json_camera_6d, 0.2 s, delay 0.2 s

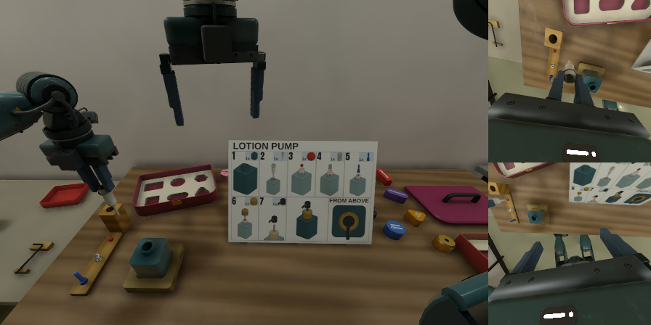R -41 -79 306, 0 82 57, 97 -15 21, 110. L -327 54 441, 0 82 57, 100 0 -1, 22. Base. Head -15 34. Camera 510, 0 -82 -57
{"right": {"position": [-0.041, -0.079, 0.306], "rotation": [-0.256, -0.547, 0.797, 0.967, -0.145, 0.211], "gripper": 0.110}, "left": {"position": [-0.327, 0.054, 0.441], "rotation": [0.007, -0.574, 0.819, 1.000, 0.000, -0.009], "gripper": 0.022}, "base": [0.000, 0.000, 0.000], "head": [-0.260, 0.602]}

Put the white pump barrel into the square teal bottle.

{"right": {"position": [-0.041, -0.079, 0.306], "rotation": [-0.257, -0.547, 0.797, 0.967, -0.146, 0.211], "gripper": 0.110}, "left": {"position": [-0.253, 0.081, 0.389], "rotation": [0.007, -0.567, 0.824, 1.000, -0.007, -0.013], "gripper": 0.018}, "base": [0.000, 0.000, 0.000], "head": [-0.260, 0.602]}
